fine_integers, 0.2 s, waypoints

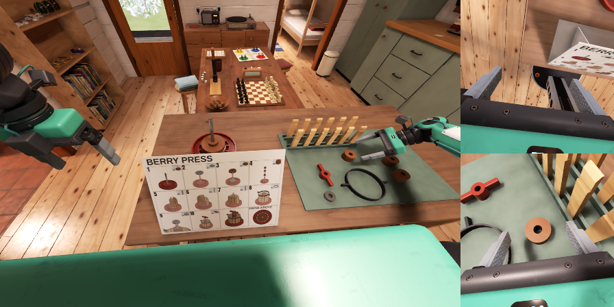R 526 -635 81, 21 67 -71, 96 -29 1, 90. L 349 297 337, 0 0 -100, 1 -100 0, 110. Base. Camera 129 -7 616, 61 -5 -79, -8 -100 0
52573,-63463,8059,-20441,-15298,-8517,8970,34937,29696,33669,31382,221,-42,11000,0,0,0

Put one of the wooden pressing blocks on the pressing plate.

52711,-62847,6618,-20439,-15295,-8515,6671,34940,29693,33670,31424,9,-16,11000,5,33,2
